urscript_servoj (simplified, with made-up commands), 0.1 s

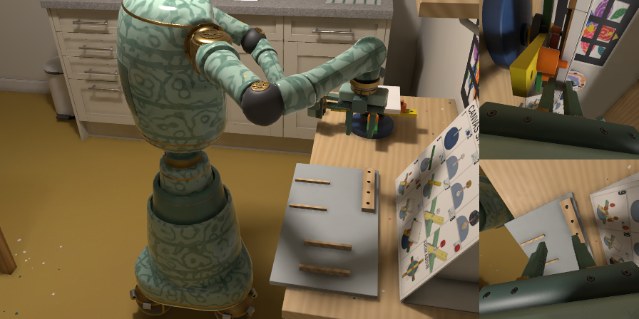R joints 95 91 -79 109 -128 120 109, 378 -492 171, 0 0 -100, 75 -66 0, 43. L joints 67 -6 -103 82 -24 -62 -148, 482 -244 102, 73 -69 2, -1 1 100, 15. Torso joints 310. Base. Camera -225 -1453 870, 23 79 -57, 95 -31 -5
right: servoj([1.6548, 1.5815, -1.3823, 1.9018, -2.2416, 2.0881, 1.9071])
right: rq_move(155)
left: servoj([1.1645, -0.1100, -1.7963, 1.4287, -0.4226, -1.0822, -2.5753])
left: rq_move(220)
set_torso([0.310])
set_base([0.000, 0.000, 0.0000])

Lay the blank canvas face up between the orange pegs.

left: servoj([1.1553, -0.1128, -1.8027, 1.4155, -0.4402, -1.0805, -2.5632])
left: rq_move(238)
set_base([0.000, 0.000, 0.0001])
